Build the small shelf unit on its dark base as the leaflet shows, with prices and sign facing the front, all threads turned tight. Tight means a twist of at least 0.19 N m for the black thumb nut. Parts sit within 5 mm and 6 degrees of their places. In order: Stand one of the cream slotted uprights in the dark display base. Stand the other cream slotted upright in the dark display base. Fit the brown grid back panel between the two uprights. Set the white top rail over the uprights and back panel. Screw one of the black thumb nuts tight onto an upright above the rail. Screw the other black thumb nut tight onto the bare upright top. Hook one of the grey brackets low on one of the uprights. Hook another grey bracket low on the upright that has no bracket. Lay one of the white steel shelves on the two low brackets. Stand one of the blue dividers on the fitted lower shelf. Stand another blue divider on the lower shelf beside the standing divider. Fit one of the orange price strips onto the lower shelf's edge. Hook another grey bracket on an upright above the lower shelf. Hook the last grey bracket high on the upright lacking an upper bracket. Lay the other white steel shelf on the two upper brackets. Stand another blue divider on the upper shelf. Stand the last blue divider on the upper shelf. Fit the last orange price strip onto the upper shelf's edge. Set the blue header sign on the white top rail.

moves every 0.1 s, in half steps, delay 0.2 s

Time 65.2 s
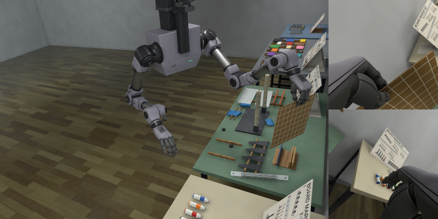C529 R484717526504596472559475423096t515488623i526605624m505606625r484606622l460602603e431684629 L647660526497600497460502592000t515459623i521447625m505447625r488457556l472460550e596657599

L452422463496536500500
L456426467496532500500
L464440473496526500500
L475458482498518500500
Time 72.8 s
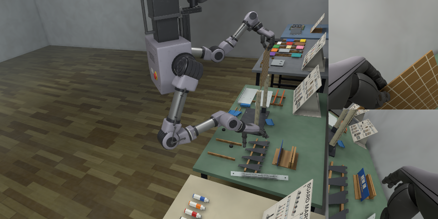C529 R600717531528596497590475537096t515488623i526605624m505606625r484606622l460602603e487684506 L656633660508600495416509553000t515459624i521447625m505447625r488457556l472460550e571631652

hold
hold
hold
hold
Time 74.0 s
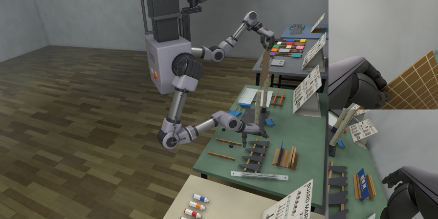C529 R600717531528596497590475537096t515488623i526605624m505606625r484606622l460602603e487684506 L656633660509599495417510554000t515459624i521447625m505447625r488457556l472460550e571631652

hold
hold
hold
L498500500
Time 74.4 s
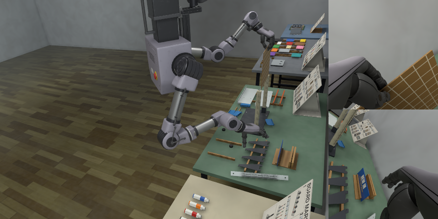C529 R600717531528596497590475537096t515488623i526605624m505606625r484606622l460602603e487684506 L656633660509599495417510554000t515459624i521447625m505447625r488457556l472460550e571631652

hold
L498500498
hold
L498500498
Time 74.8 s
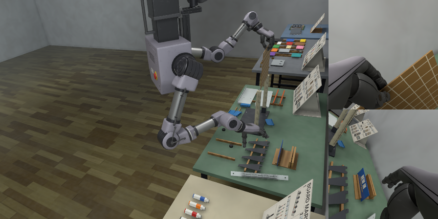C529 R600717531528596497590475537096t515488623i526605624m505606625r484606622l460602603e487684506 L656633660509599495417510554000t515459624i521447625m505447625r488457556l472460550e571632652

hold
hold
hold
hold
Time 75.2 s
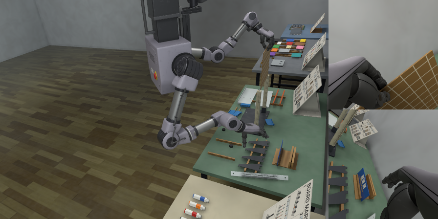C529 R600717531528596497590475537096t515488623i526605624m505606625r484606622l460602603e487684506 L655633659509599495417510554000t515459624i521447625m505447625r488457556l472460550e571632652

hold
hold
hold
hold
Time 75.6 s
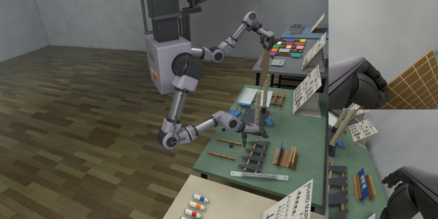C529 R600717531528596497590475537096t515488623i526605624m505606625r484606622l460602603e487684506 L655633659509599495417510554000t515459624i521447625m505447625r488457556l472460550e571632652

hold
L500500500
L500502500i498520490m500512494
L500504500
hold
L500502500
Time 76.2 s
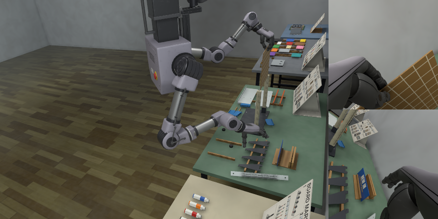C529 R600717531528596497590475537096t515488623i526605624m505606625r484606622l460602603e487684506 L655634659509599495417510554000t515459624i521447625m505447625r488457556l472460550e571633652

L500502500
hold
hold
hold
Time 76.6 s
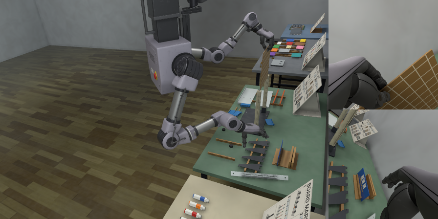C529 R600717531528596497590475537096t515488623i526605624m505606625r484606622l460602603e487684506 L655634659509599495417510554000t515459624i521447625m505447625r488457556l472460550e571633652

L500496500
L500492500
L500490500
L500490500
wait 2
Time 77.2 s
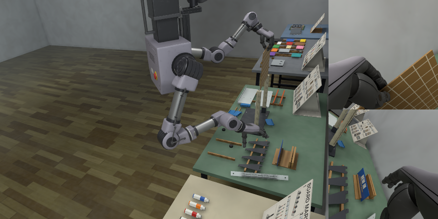C529 R600717531528596497590475537096t515488623i526605624m505606625r484606622l460602603e487684506 L655633659509599495417510554000t515459624i521447625m505447625r488457556l472460550e571633652

hold
L502500502
L504500504
L504500504
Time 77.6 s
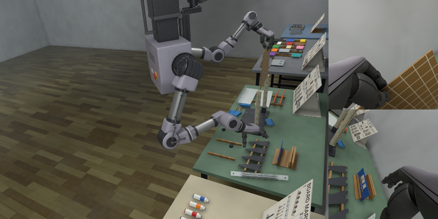C529 R600717531528596497590475537096t515488623i526605624m505606625r484606622l460602603e487684506 L655633659509599495417510554000t515459624i521447625m505447625r488457556l472460550e571632652

hold
L502500502
L504500504
hold
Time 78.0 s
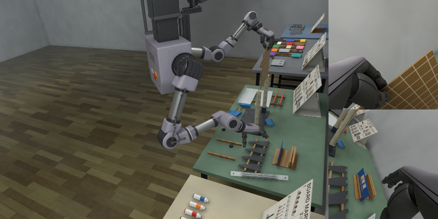C529 R600717531528596497589475537096t515488623i526605624m505606625r484606622l460602603e487684506 L656633660509599495417510554000t515459624i521447625m505447625r488457556l472460550e571632652

hold
hold
L500500500
hold
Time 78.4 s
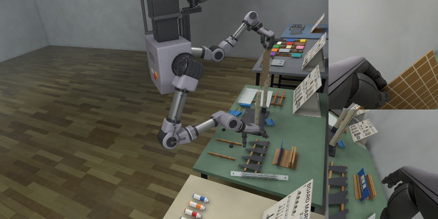C529 R600717531528596497589475537096t515488623i526605624m505606625r484606622l460602603e487684506 L656633661509599495417510554000t515459624i521447625m505447625r488457556l472460550e571631653

L498500498
hold
hold
L500500500
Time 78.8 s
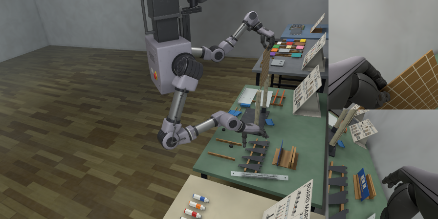C529 R600717531528596497590475537096t515488623i526605624m505606625r484606622l460602603e487684506 L656633660509599495417510554000t515459624i521447625m505447625r488457556l472460550e571631653

hold
L500500500
L500500500
L500502500
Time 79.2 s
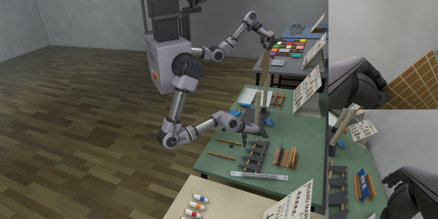C529 R600717531528596497590475537096t515488623i526605624m505606625r484606622l460602603e487684506 L656633660509599495417510554000t515459624i521447625m505447625r488457556l472460550e571632653

L500504500
hold
L500502500
hold
